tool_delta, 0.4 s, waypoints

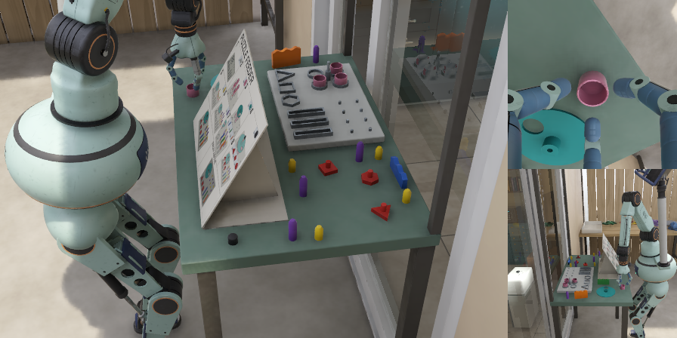R -208 929 1555, 0 100 0, -46 0 89, 48, tips 0 -32 146, 27 16 146, -27 16 147. Base. Camera 978, -2 63 78, 100 3 0

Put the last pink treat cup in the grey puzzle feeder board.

R499501522500500500492t500505500i497498500m504497500 B500500500
